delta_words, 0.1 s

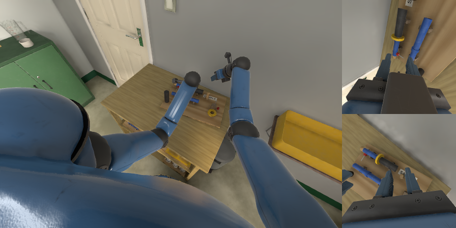R 282 538 631, -17 81 56, 96 0 29, 31. L 117 575 598, 8 78 62, -31 61 -73, 39. Base. Camera 1558, 0 83 55, 100 0 0

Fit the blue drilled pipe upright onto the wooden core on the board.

R down 21 near 1 L down 21 B500500500
